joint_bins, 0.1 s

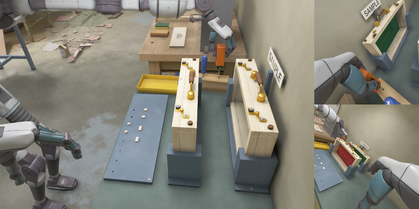R joints 74 99 -54 111 118 -34 -29, 621 -516 346, 25 15 -96, 84 46 29, 119, tips 21 -14 152, 30 130 154, 6 130 155. L joints 106 15 -66 6 92 -54 -49, 1063 338 206, 6 6 -100, -87 50 -2, 28, tips 44 -36 151, 25 -90 155, 6 -79 152. Torso joints 473. Base. Camera 954 -828 783, -16 77 -62, 99 15 -6

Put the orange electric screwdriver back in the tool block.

128 128 128 128 128 128 128 255 128 128 128 128 128 128 128 128 128 126 132 126 136 128 129 133 28 128 128 128 128 128 128 128 128 128 128 128 128 128
